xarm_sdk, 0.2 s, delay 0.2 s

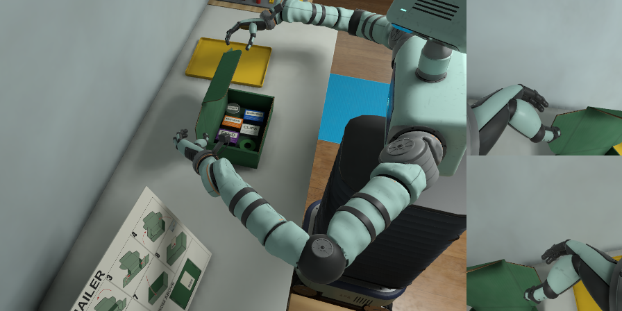R 590 -206 1010, 18 90 -41, 98 -19 0, 59, tips 12 4 105, 18 75 105, 3 75 105. L 600 199 1011, 11 -90 -41, -99 -12 0, 40, tips 13 -13 104, 18 -65 105, 3 -66 105. Base. Camera 326 817 1812, 16 -58 -80, -96 -27 1
right.set_servo_cartesian([589.8, -206.1, 1010.3, 179.8, -65.9, 79.0])
right.set_gripper_position(620)
right.move_thumb(12.3, 3.5, 104.8)
right.move_index(17.8, 74.7, 105.5)
right.move_middle(3.2, 75.1, 105.1)
left.set_servo_cartesian([599.7, 198.8, 1011.1, 180.0, -65.7, -82.8])
left.set_gripper_position(423)
left.move_thumb(12.6, -12.7, 104.3)
left.move_index(17.7, -65.3, 105.0)
left.move_middle(3.5, -65.6, 105.1)
base.move(0.0, 0.0, 0.0)

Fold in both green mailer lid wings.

right.set_servo_cartesian([604.0, -183.5, 999.9, 180.0, -65.9, 80.0])
right.set_gripper_position(535)
right.move_thumb(12.3, 6.5, 104.8)
right.move_index(17.8, 70.6, 105.5)
right.move_middle(3.3, 68.8, 105.1)
left.set_servo_cartesian([605.6, 177.7, 999.4, 179.8, -65.8, -81.7])
left.set_gripper_position(315)
left.move_thumb(12.6, -17.7, 104.3)
left.move_index(17.7, -60.3, 105.0)
left.move_middle(3.5, -59.5, 105.1)
base.move(0.2, 0.0, 0.0)
